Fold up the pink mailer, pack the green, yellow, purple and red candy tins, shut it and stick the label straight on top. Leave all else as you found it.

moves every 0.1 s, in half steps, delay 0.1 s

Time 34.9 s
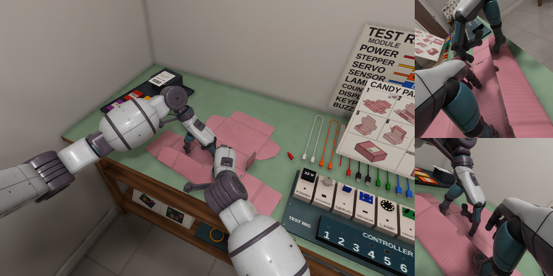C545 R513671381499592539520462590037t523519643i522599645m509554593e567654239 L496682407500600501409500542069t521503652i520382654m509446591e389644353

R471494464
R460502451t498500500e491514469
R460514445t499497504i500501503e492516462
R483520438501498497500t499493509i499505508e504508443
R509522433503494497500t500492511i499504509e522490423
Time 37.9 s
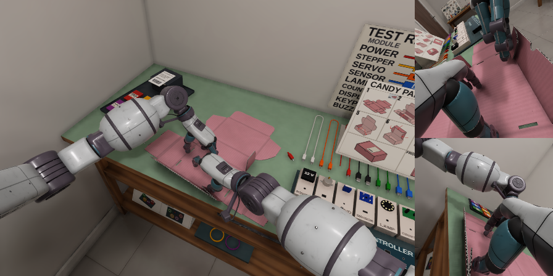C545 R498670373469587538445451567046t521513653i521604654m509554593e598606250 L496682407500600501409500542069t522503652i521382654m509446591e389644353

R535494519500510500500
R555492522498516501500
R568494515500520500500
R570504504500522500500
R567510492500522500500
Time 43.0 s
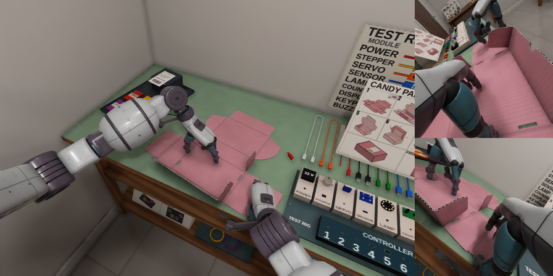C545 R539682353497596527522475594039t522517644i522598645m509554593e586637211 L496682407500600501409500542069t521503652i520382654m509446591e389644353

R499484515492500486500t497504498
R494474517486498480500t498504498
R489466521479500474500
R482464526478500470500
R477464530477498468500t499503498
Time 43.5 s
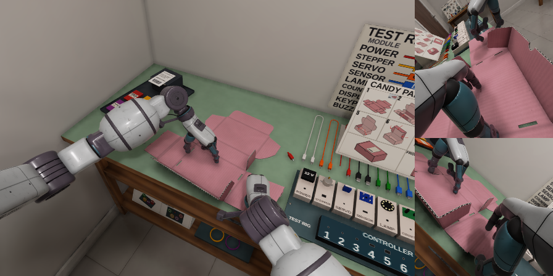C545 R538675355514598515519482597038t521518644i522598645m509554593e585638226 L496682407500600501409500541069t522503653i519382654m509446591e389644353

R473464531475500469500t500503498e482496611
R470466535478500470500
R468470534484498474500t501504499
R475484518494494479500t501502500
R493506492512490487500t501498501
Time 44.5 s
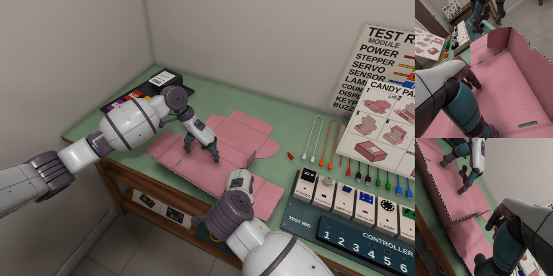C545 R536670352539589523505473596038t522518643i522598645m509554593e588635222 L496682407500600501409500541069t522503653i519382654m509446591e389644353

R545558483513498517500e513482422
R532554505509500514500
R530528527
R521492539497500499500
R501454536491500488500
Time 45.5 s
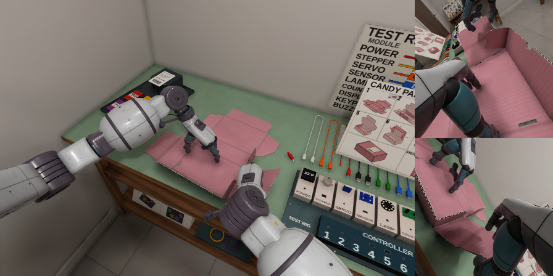C545 R538661359544588520503476597041t522515644i522598645m509554593e587633239 L497682408500600502408499540069t523503653i518381654m509446591e389644353

R430464563483500479500e447508636 L495550498
R428478564484500480500t499504499e440506630
R426492560484500480500e435504621
R440498551487500483500e442502597
R466500530t500501500e468498551 L495548498
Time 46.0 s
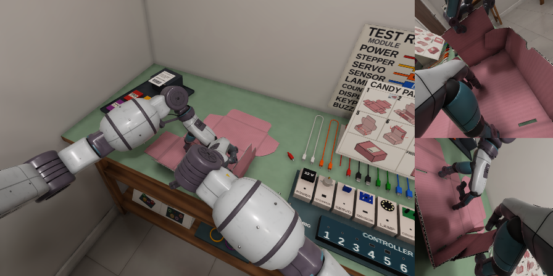C545 R519654373559580509500489599036t521520643i522598645m509554593e571634271 L497682408500600502409499540069t523503653i518381654m509446591e389644353

Rt501500500
hold
Rt501499500
Rt501499500
Rt502498500
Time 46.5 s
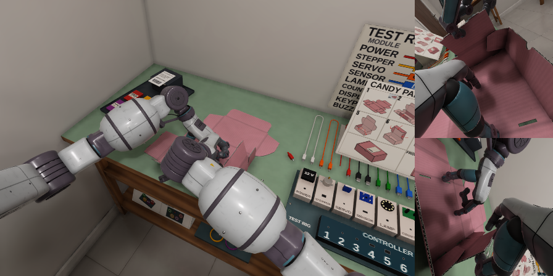C545 R517653375561579508500490600036t521520643i522598645m509554593e570634273 L497682408500600501409499540070t523503653i518381654m509446591e389644353

R513506499501498502500
R542506480505492509500
R564508461508490516500t501499500
R573516449512492519500e569490378
R560520443512496519500e558488382
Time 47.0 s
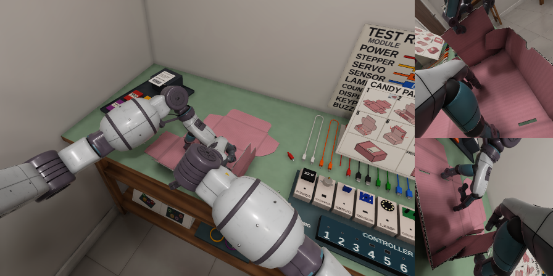C545 R526654369554583515496485599038t523518643i522598645m509554593e582633254 L497682408500600501409499541069t523503653i518381654m509446591e389644353

R535514440509500514500e542490401
R512492448505500509500t499500500
R498460467502500506500
R492448486
R496470500
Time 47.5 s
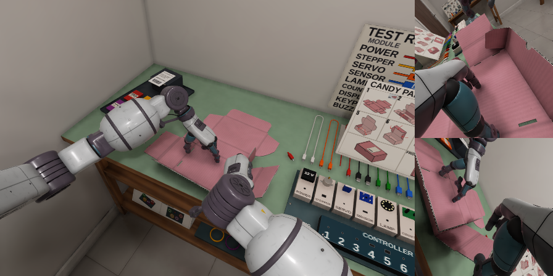C545 R531650355546586522496478597038t522518643i522598645m509554593e589629239 L497682408500600502409499540070t523503653i518381654m509446591e389644353

hold
hold
hold
Rt500500501i500501501
Rt501495504i501507505m499501509
Rt501485509i503518509m498507532
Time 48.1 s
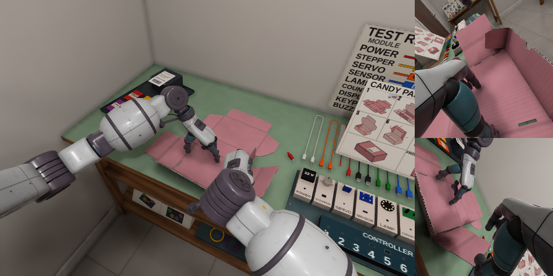C545 R531647354546586521496478598039t522517643i522599645m509554593e589629240 L497682408500600501409499541070t523503653i518381654m509446591e389644353

Rt496476509i505526508m497539555
Rt498475505i506522504m497564550
Rt501485501i505511500m499566528
Rt502492499i503504499m502542507
Rm501519500
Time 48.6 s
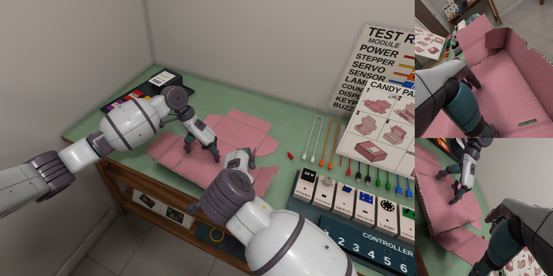C545 R531647354546586521496478598115t522488653i529628654m505619655e589629240 L497682408500600501409499541070t523503653i518381654m509446591e389644353

Rt499498499
Rt499499500
hold
hold
R514486503491488505500t500508502i500497501m500497500 L495512498
R526470501485474512500t500512502i500494501m500494500 L492476497
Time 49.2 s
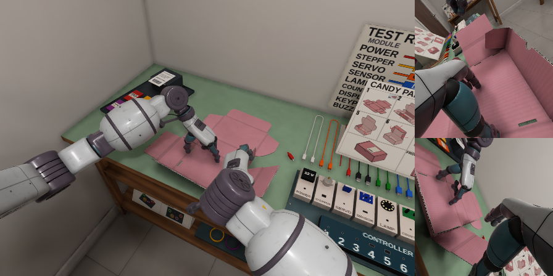C545 R531646354544587520493481598119t521487652i530630654m506630655e591627239 L496682407499600501409499541069t522502653i519380654m509446591e389645353

R530458499484468515500t500514501i500491501m500491500e548424463 L493434498499500496500
R525460497485468516500t500510500i500490500m500489500e542428469 L489408493500496494500t500497500i501502500m500500502
R514468508485470516500t500502500i500490500m500489500e529444487 L470422483498488490500t499493500i500505500
R503484525483468517500t500502500i500496500m500495500 L454452475496478484500t499490500i500508500
R488494552483468517500i500497500m500496500 L445470478497474480500t500494500i500510500
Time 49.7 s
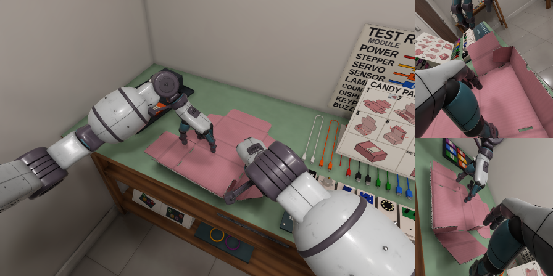C545 R536637357527595517466493594094t522500654i530615655m506615655e600611235 L491663404507600501406507532058t521495653i521388655m509446592e378644352

R473506570483470517500t500507500i500498500m501500500 L444488476496472478500t500494500i500505500
R461514583485470516500t500500499i500499500m500499500 L443494474496472478500t500495500i500505500
R456518587484468515500t500503500i500498500m500498500 L444494472496472478500t500491500i500507500m500500499
R454524588484468515500t500498500i500499500m500499500 L444492470499472479500t500499500i500501500m500500501
R456528587486470514500m500499500 L444494470499472479500t500500501i500499500
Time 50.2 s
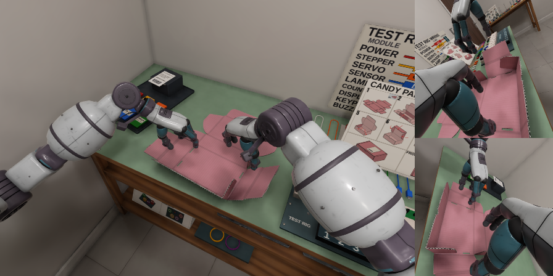C545 R525641378509599507440500580088t522504653i530613655m506613655e592612260 L477658397527596504404526507044t521486653i521398655m509446592e355652335

R461544579488474513500 L444494472496472478500t500502500i500498500m500500501
R468564563491478510500 L444494472496472478500
R481580539494486507500 L446498471499472479500
R490586519e476530509 L449506472499474479500
R498590505501500502500e484532491 L457534476497478482500
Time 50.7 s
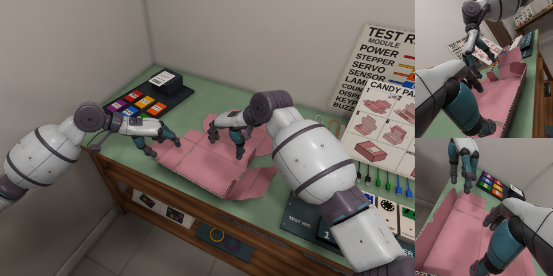C545 R517658393501600499427501568090t521503653i530613655m506613655e581618275 L463656390544589511412545482047t521488653i521396655m509446593e338658311

R500592500e486536486 L468562484499482487500
R501592497 L488582496500490494500
R502582499 L500580504499496498500e513522461
R503550501 L502550506
L500520500
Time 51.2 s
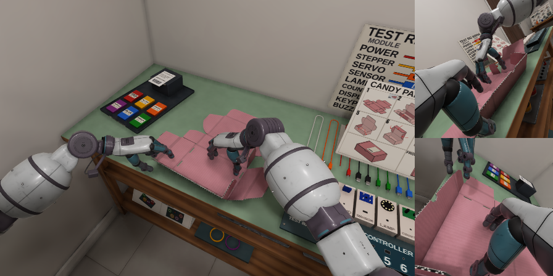C545 R517679393500600500427500568090t521503653i530613655m506613655e577626272 L460673389548586514417550475047t521488653i521396655m509446593e338663296

R499502498
hold
hold
hold
R499500498
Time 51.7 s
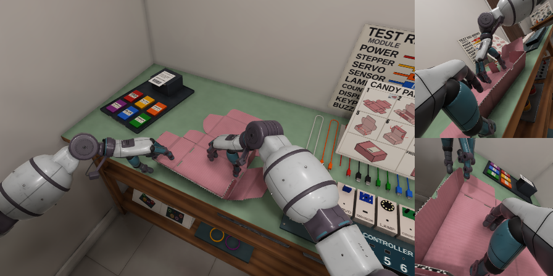C545 R517679393500600500427500568090t521503653i530613655m506613655e577626272 L460673389548587514417550475047t521488653i521396655m509446593e338663296

R498498494 L500502500
hold
hold
hold
R500506500
R502516499500498500500
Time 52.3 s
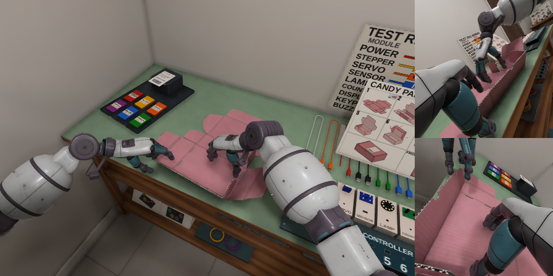C545 R517678392500600500427500568090t521503653i530613655m506613655e577627271 L460673389548587514417550475047t521488653i521396655m509446593e338663296

R501526497500496500500
R501524497
R500518500
R502522499i500501500
R502526499 L501502502
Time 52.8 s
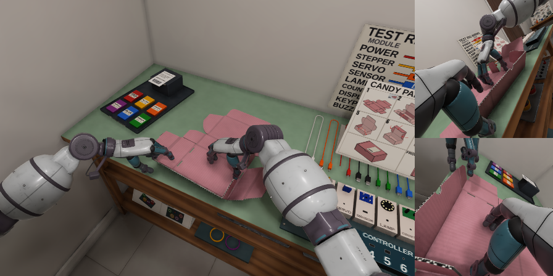C545 R517682392500600501426499567090t521503653i530613655m506613654e576628271 L460673389548587514417550475047t521488653i521396655m509446593e338663295

R502532499
R502538499
R502544499
R504548499m499502501
hold
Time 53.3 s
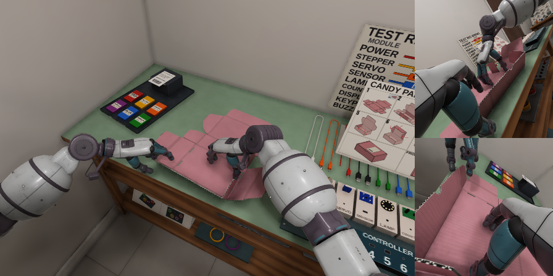C545 R516682392500600501426499567090t522501653i530612655m506612654e576628271 L459673388548587514417550475047t521488653i521396655m509446593e338663295

Rt500502500i500502500
Rm499503502
Rt500503500i501503500
Rm499504502 L507500512
R504552499 L518496532500506500500
Ri501503500 L532492552500512500500
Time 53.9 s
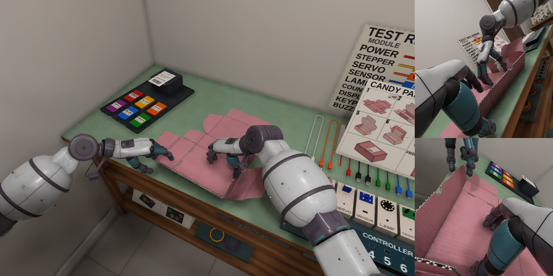C545 R517682392500600502426499567090t521501653i530612655m506612654e576629271 L460673389548587514417550475047t521488653i521396655m509446593e339663298

Rt500504501m499504502 L537492565500520500500
Ri501504500 L539492564498528501500
Rm499505502 L550490552498532501500
L560490535500532500500
Ri501504499 L566490511500530500500
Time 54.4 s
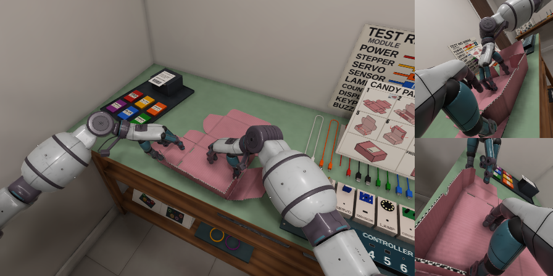C545 R517682392500600502426499567090t522502653i530612655m506612654e576628271 L471670402550587503414550496048t522489653i521396655m509446593e353659322

Rt499505501m499506502 L566490492500528500500
Ri500504499 L557490474500524500500
Ri499499500 L547494461498522501500
Rt499506501i499497501m499507503 L535500452498520501500
Rt499506501m498508503 L527508447498520501500t500498501
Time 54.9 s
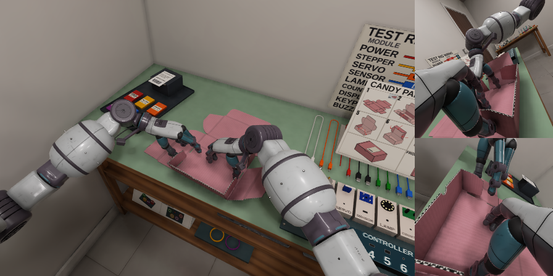C545 R516682392500600502426499567092t521501653i530616654m506612654e576628271 L485667394549587491415550517048t521490653i521396655m509446593e363659329

L515514443498518501500t500497501
Rt499507501 L507518450499516498500
Rt500503501m499505502 L501514474497510499500
Rt500505500i500497500m500500501 Lt502499500
Rt500509500i500495500m500498500
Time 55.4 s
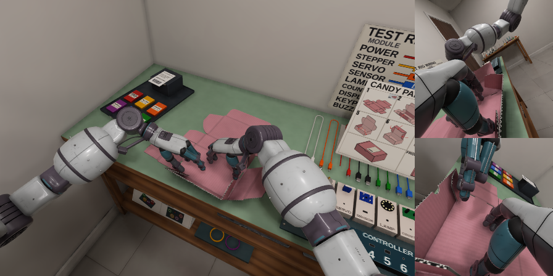C545 R516682392500600502426499567091t521502654i530614655m506612654e576628271 L487669381548587485418550528046t519487654i521396655m509446593e363660327

Rt500515500i500492500m500497500 Lt503500499
Ri500492501 L504506505500500500500t502501499
R505552496t500512501i500494501m500499501 Lt502501499
Rt500509501i500496501m500500501 L504502522498496501500t502502500
Rt500507501 L505496552498488501500
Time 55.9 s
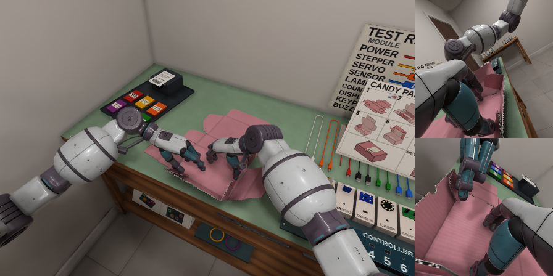C545 R516682392500600501426499567091t521501653i530613655m506611654e576628271 L487669382548587485418550527046t521487653i521396655m509446593e363660327

Rt500505501i500497500m500500501 L498494569500482500500
R505554496i500498500m500501501 L487498573500480500500
Rt500504500 L474504567501478502500t499500500
R505554496i500499500 L464510558501478502500
Rt500503500 L456510530500486500500
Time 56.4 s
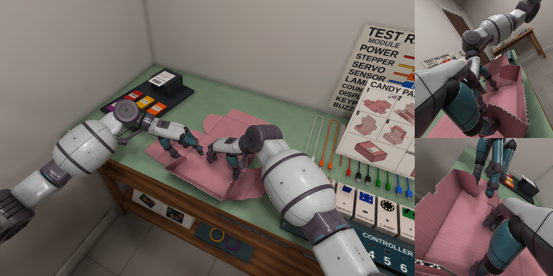C545 R516682392500600501426499567091t521501653i530613654m506611653e576628271 L483667398549587493414550513047t522488653i521396655m509446593e361658329

L448504492500496500500
R505554496 L443500457500498500500
L444502436500492500500
L463506431498482501500e435514418
L487510437498474501500
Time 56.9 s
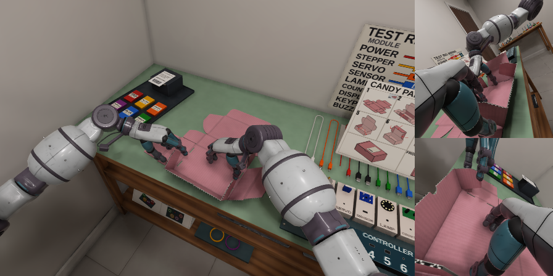C545 R516682392500600501426499567092t521500653i530613654m506611653e576629271 L468667389550587498414550506047t522488653i521396655m509446593e344659314

Rm500502501 L522510455498472501500
L552506478500478500500
L559504503500488500500
R505556496 L545502528
L529502538
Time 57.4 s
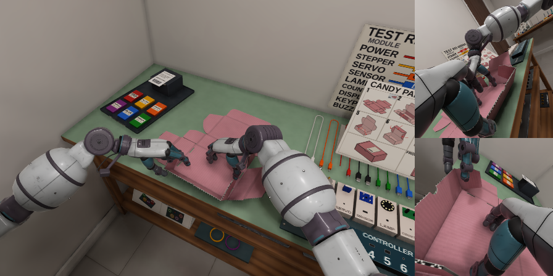C545 R516682392500600501426499567092t521501653i530613654m506611653e576629271 L477667381549587507414550489047t522489653i521396655m509446593e347664308

L521502539
L500504522500494500500
L469512497500490500500
R505556496 L441512497498484501500i500504494e455500449
L421506523496476501500i501505492e453494454
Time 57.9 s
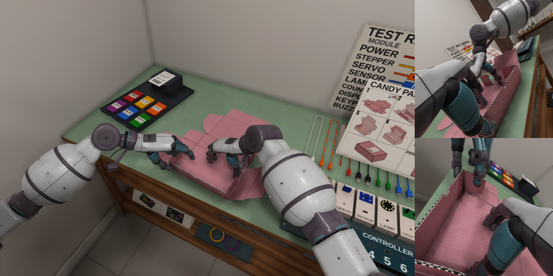C545 R516682392500600501426499567092t522500653i530613654m506611653e576629272 L474668385549587509415550485047t522489653i521396655m509446593e344664305

L422504555492474507500i501504491e463486482
L435504576486474514500t500494499i500502501m500500499e481482518
L446502589483474517500t501481495i501512501m500500496e495480543
L449500592483476517500t500498496i500500498m500500499e500478551
L453510584483478517500t500501492m500500501
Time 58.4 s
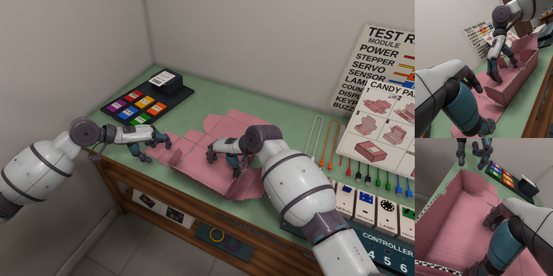C545 R516682392500600501426499567092t521500653i530613654m506611653e576629272 L455667401538592510417539460031t522478651i522407649m509446591e339659309

L459528573486480514500t500503497i499495500m500500502
L474548550491486510500t501489498i502510497m500500498
L492564524t500501498i500499499m500500501
L501556508t500503497m500500501
L503530503501498502500
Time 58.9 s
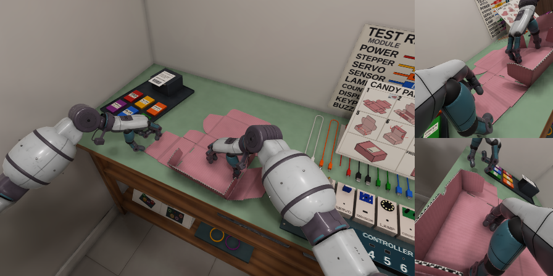C545 R516682392500600501426499567092t522500653i530613654m506611653e576629271 L446677413529595505420527447030t522477645i523407644m509446592e341658312

hold
hold
hold
hold
L503506507
L504508509
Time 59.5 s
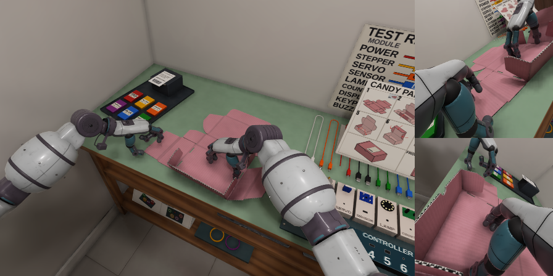C545 R516682392500600501426499567092t521500653i530613654m506611653e576629272 L446678414529596507420528446038t522482643i522402644m509446593e341659312

L504510511
hold
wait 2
L504508505
L505512502
L505516502
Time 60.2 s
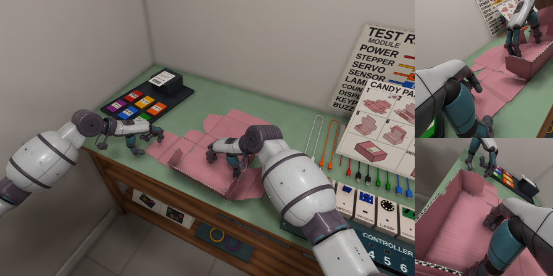C545 R516682392500600501426499567092t521500653i530613654m506611653e576629272 L447679414529596507420528446038t522482643i522402644m509446593e341659312

L503518503
L504518505
L505516507
L505514509
L506512511t499501500
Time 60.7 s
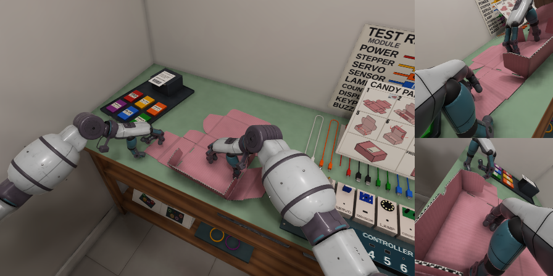C545 R516682392500600501426499567092t521500653i530613654m506611653e576629272 L447682414529596507420528446038t522482643i522402644m509446593e342659312

L509512512
L509512514t499501500
L510512515
L510512515
L509512514
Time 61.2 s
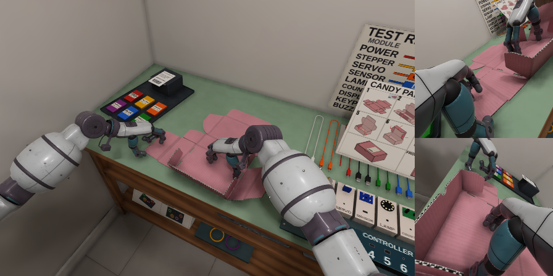C545 R516682392500600501426499567092t521500653i530613654m506611653e576629272 L448682416528596506420527446038t523482643i522402644m509446593e343659314

L507512512t499500501
L507510512
L507512512
L506512511
L506512511499502498500
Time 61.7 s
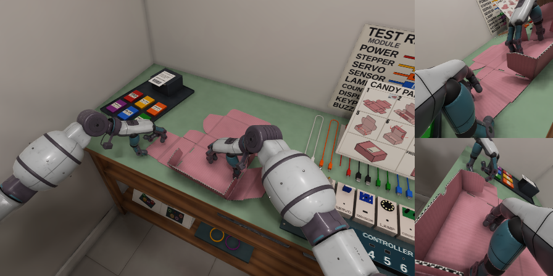C545 R516682392500600501426499567092t521500653i530613654m506611653e576629272 L449681417528596506420527446040t524484644i522402644m509446593e344659315

Lt497499500
L505512509t497498500
hold
Lt496497499
Lt496497499
hold
L506512511t496497499
L507512512t496496499
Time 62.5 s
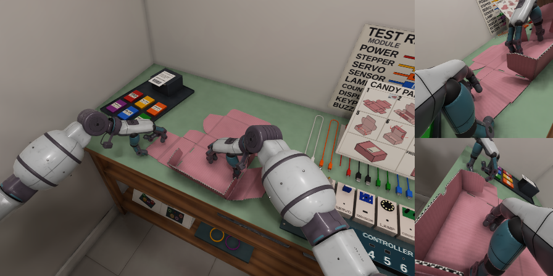C545 R516682392500600501426499567092t521500653i530613654m506611653e576629272 L449681417528596505420527446040t523484644i522402644m509446593e344659315

L509510512502500499500
L509506512503500501500
L508500510504502505500t496495498
L510492509505502507500t496495498
L513482506508500510500
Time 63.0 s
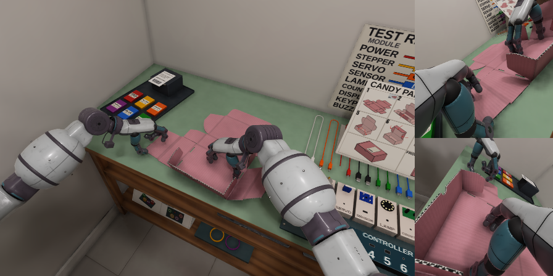C545 R516682392500600501426499567092t522500653i529613654m506611653e576629271 L450680417525597508419525447039t522483644i522402644m509446593e344658316

L518474502512500515500
L523462500516502524500
L528456496518502530500t499495498
L536456493520502529500
L541456489520502529500t500495498
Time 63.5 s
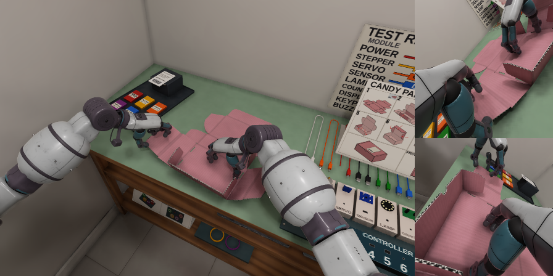C545 R517682393500600501426499568092t522500653i529614654m505611653e576629272 L454669415503597522415514450039t520483644i522402644m509446593e347656323

L547454484520500529500
L549460482519500527500
L540472483515502518500
L523488487514506503500t500496497
L492512497515512488500
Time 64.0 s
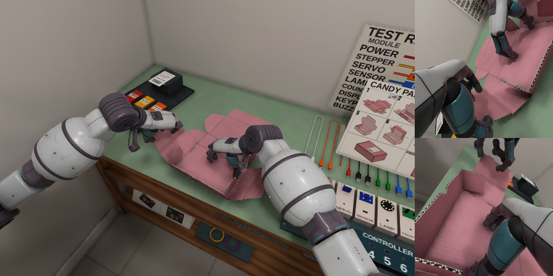C545 R517682393500600501426499568092t522501653i529614654m506611653e576629272 L462659410487592538413507452036t521480642i522402644m509446593e354655330

L467534504512514476500t501500500
L455546511508512471500t501503502
L455556517503508473500t501504502
L460570524493502477500
L468576529490500480500
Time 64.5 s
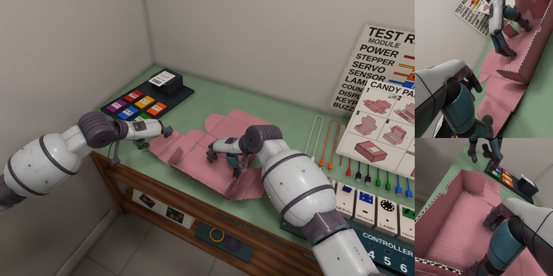C545 R517682393500600501426499568092t522501653i529614654m505611653e576629271 L452670412510590543413529460038t522482643i522402644m509446593e335654314

L484570532490500485500e487500482
L499550532492500490500e506504498
L516520537
L527488532501500504500
L534454515509500512500t498497500
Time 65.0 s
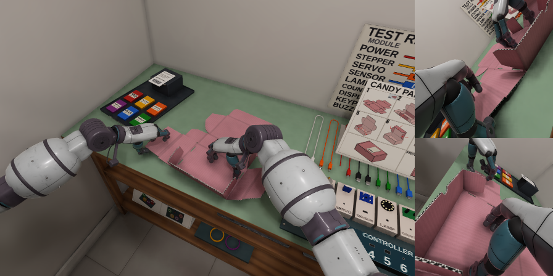C545 R517682393500600501427499568092t523501653i528614654m505611653e576628272 L452678419517591538415533459042t524486644i522402644m509446593e336654315

L541432495513500518500t498495500
L551426481514500520500t498494499
L559432476512500521500t498493498
R501558491 L570444469512500521500t498493498
L575456465512500521500
